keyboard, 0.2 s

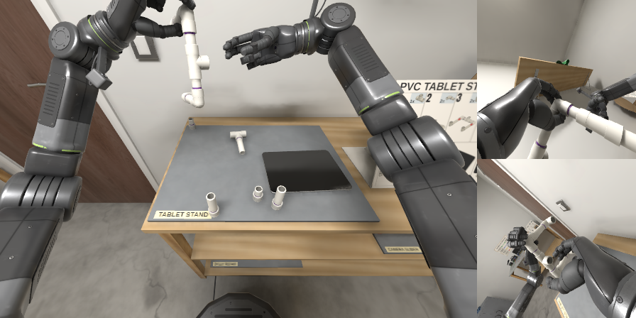R -3 80 421, -76 15 -63, -62 15 77, 45, tips 15 17 124, 23 77 125, 6 77 125, -10 40 66, -21 39 60. L -104 21 425, 87 18 45, -33 90 29, 24, tips 16 -27 124, 24 -68 125, 6 -64 124, -10 -43 56, -22 -42 51. Base. Head 0 35. Camera 410, 0 71 71, 100 0 0

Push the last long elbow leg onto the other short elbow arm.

R> a11 f14 w15 k6 e4 j4 L> a1 f4 w10 x16 index 0 1 0
